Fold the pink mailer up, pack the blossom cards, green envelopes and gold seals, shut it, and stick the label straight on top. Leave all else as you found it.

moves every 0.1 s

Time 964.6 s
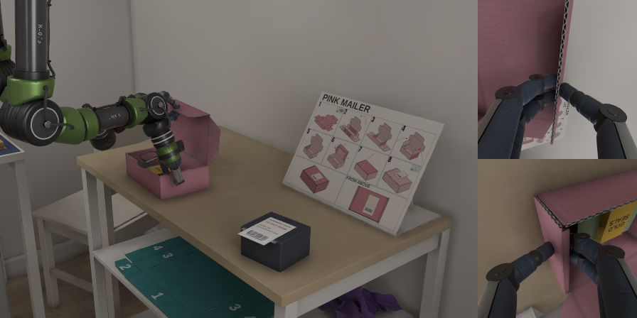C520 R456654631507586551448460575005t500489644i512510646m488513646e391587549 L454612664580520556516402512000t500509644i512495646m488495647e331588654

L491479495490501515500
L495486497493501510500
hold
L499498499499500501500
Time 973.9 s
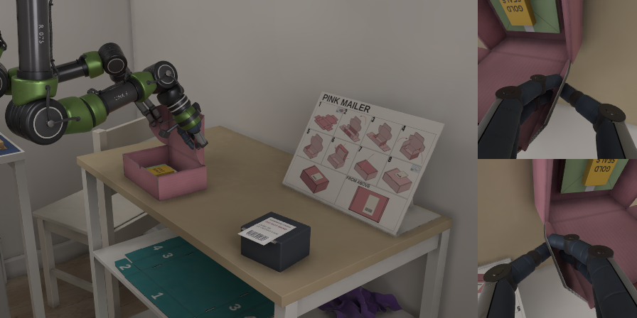C520 R470629637516580558433466566000t500487643i512497643m488508647e393587553 L436630689560580493465534587000t500508644i512497644m488489647e328587649

R489504504505529506500 L499503487492472498500
R489504505505528506500 L500503487493472498500
R490504505506528506500t500520490m500473485 L500504487492472497500
R490504506507528506500m500474486 L501504487492472496500t500480490m500528486
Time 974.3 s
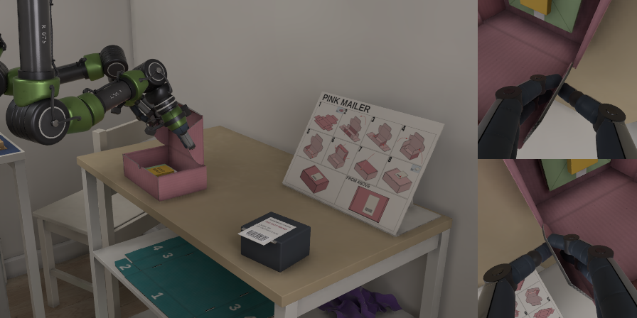C520 R467630639531577555460457581000t500488643i512498643m488509647e394587552 L436630685563577508440543567000t500508643i512497644m488488647e328588650

R492505506507526505500 L502504488492474495500
R492505505508523503500 L502504489494477495500
R492508500509515497500 L497508490499485491500
R490513494511507490500t500519491 L491512491505493486500t500481490m500529484
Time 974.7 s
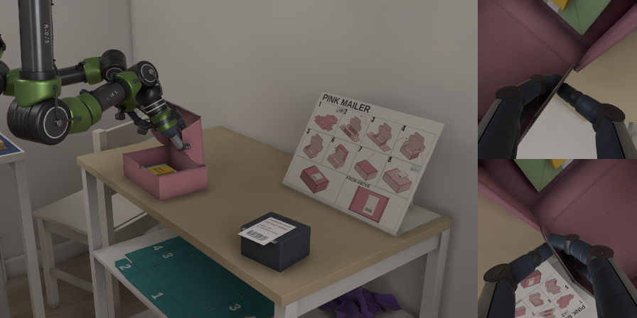C520 R464631641545571554479449584000t500488643i512498643m488510647e395587551 L437631682567571521430551550000t500507643i512497645m488488648e328587651

R489517490512502485500 L487516492510499483500
R489518489512500483500 L486518493511502483500
R490519490512499482500 L487520494512502483500
R492520492511499482500t500518492m500472485 L489521495512502483500
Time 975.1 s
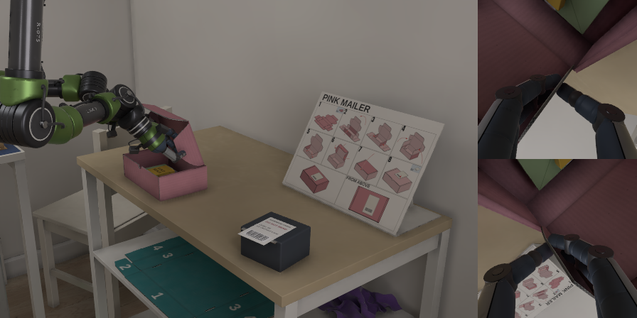C520 R460636638558551564466444575000t500488643i512498644m488510647e391585538 L432635680581551530443556560000t500507643i512497645m488487648e314585652

R493521492511499482500 L491522496512502483500
R494522493511498482500m500470483 L492523497512502483500t500482491i500516491m500531484
R495522493511498482500m500468481 L492524498512502483500
R496521494511498482500 L492524498512502483500
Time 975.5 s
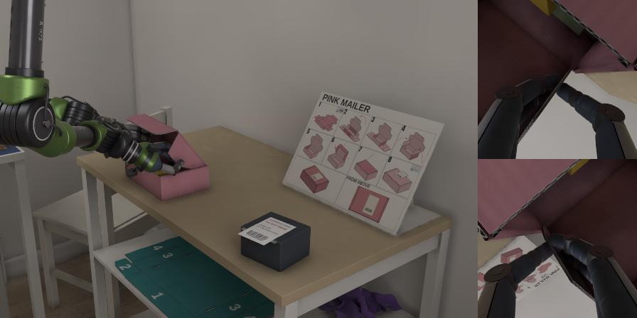C520 R458642636565527571450445567000t500488644i512498644m488509647e393583532 L430641678590526534457556571000t500507643i512497645m488487648e308583655

R497519495509499484500m500470483 L494522499511501486500
R497516496507499488500m500472484 L495519500509501489500
R499510497505500493500m500470482 L497513501
Rm500469481 L498509502501500498500
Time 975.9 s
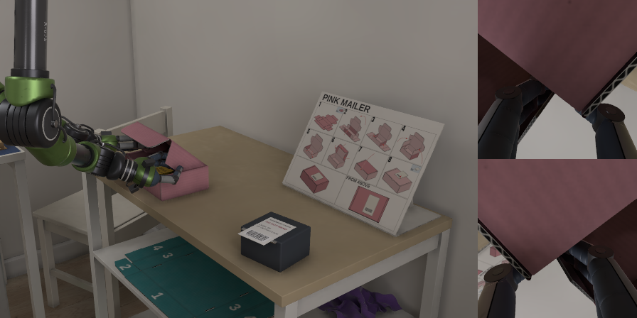C520 R457646635567510574441448561000t500488644i512498644m488509647e396584534 L429645678593510534466552578000t500507643i512497645m488487648e311584657

hold
Rm500471483 Lt500483492i500517490m500531483
hold
Rt500514494i500491495m500477488
Rt500505499i500497499m500492497
Rt500499500i500501500m500501500
Rt500498500i500502500m500502500
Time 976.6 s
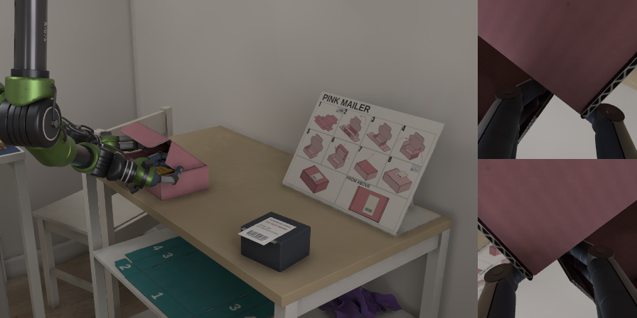C520 R457646635567510573441448561001t500487644i512499645m488511647e396584534 L429645678593510534466552578000t500507644i512497645m488487648e311584657

Rt500496499i500503499m500502499
Rt500495500i500504500m500503499
Rt500484501i500521501m500513499
Rt500477502i500523502m500519499
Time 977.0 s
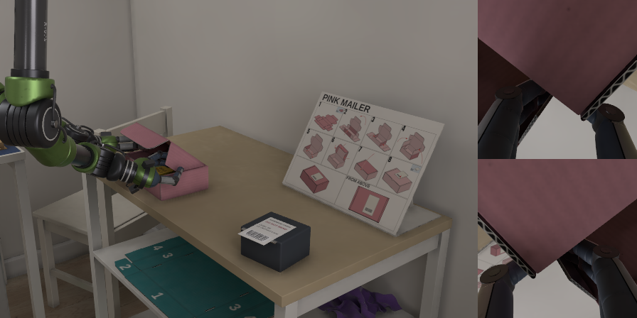C520 R458646635567510573441447561010t500483643i512505644m488516647e396584534 L429645678593510534466552578000t500507644i512497645m488487647e311584657

Rt500474502i500522502m500515500
Rt500485501m500506500
R498500499t500501500
R488498492t500509500
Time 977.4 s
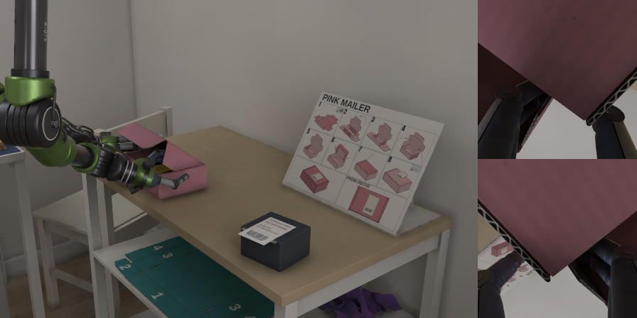C520 R457646634567510573442447561049t500461645i512526646m488529647e396584534 L429646678593510535465552578000t500507644i512497645m488489647e311584657

R476495483t500510500m500499500
R468493477i500501500 L500503500
R469493476
R484494476501499498500
